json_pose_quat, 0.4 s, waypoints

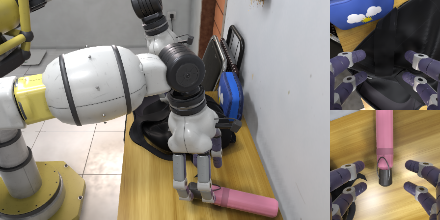R 983 -148 90, 22 2 -97, 11 -99 0, 95, tips 30 -60 234, 29 60 235, -29 60 234, -29 -60 235. L 784 220 94, 37 1 -93, 3 -100 0, 91, tips 29 59 235, 29 -58 235, -29 -58 235, -29 58 235. Camera 1090 -690 741, -30 73 -61, 93 38 0
{"right": {"position": [0.983, -0.148, 0.090], "rotation": [0.006, -0.992, -0.055, -0.112], "gripper": 0.095, "thumb": [0.030, -0.060, 0.234], "index": [0.029, 0.060, 0.235], "middle": [-0.029, 0.060, 0.234], "ring": [-0.029, -0.060, 0.235]}, "left": {"position": [0.784, 0.220, 0.094], "rotation": [0.003, -0.982, -0.017, -0.190], "gripper": 0.091, "thumb": [0.029, 0.059, 0.235], "index": [0.029, -0.058, 0.235], "middle": [-0.029, -0.058, 0.235], "ring": [-0.029, 0.058, 0.235]}}

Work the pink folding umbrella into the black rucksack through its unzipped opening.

{"right": {"position": [0.982, -0.149, 0.050], "rotation": [0.007, -0.992, -0.053, -0.110], "gripper": 0.080, "thumb": [0.030, -0.052, 0.234], "index": [0.029, 0.053, 0.235], "middle": [-0.029, 0.053, 0.234], "ring": [-0.029, -0.052, 0.235]}, "left": {"position": [0.799, 0.221, 0.057], "rotation": [0.004, -0.982, -0.016, -0.190], "gripper": 0.092, "thumb": [0.030, 0.059, 0.235], "index": [0.029, -0.059, 0.235], "middle": [-0.029, -0.059, 0.235], "ring": [-0.029, 0.060, 0.235]}}
